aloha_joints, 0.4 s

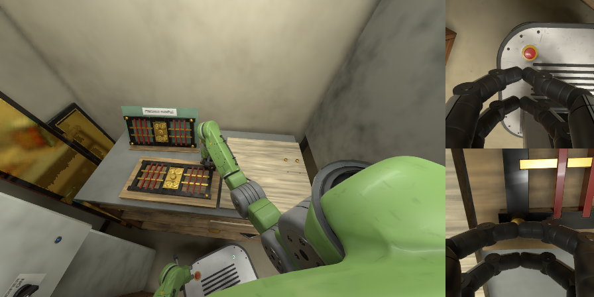R joints -6 2 53 53 128 137 73, 544 -147 814, 0 0 -100, 48 87 0, 0, tips 18 -7 129, 18 5 129, -18 6 131, -18 -6 131. L joints -27 -29 -7 94 19 -68 136, 158 157 492, 0 0 -100, 0 -100 0, 0, tips 18 9 146, 18 -4 146, -18 -6 146, -18 7 146. Torso joints 656. Base. Head -22 50. Camera 101 -28 1498, 59 -24 -77, -38 -92 0
[-0.478, -0.501, -0.126, 1.633, 0.323, -1.181, 2.372, 0.00, 0.018, 0.009, 0.146, 0.018, -0.004, 0.146, -0.018, -0.006, 0.146, -0.018, 0.007, 0.146, -0.108, 0.035, 0.921, 0.923, 2.235, 2.395, 1.278, 0.00, 0.018, -0.007, 0.129, 0.018, 0.005, 0.129, -0.018, 0.006, 0.131, -0.018, -0.006, 0.131, 0.656, 0.000, 0.000, 0.000, -0.391, 0.879]

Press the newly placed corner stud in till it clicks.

[-0.474, -0.500, -0.126, 1.634, 0.326, -1.186, 2.369, 0.00, 0.018, 0.006, 0.145, 0.018, -0.001, 0.145, -0.018, -0.003, 0.144, -0.018, 0.003, 0.144, -0.107, 0.049, 0.873, 0.928, 2.268, 2.348, 1.311, 0.00, 0.018, 0.009, 0.118, 0.018, -0.019, 0.111, -0.018, -0.019, 0.110, -0.018, 0.019, 0.110, 0.655, 0.000, 0.000, 0.000, -0.391, 0.879]
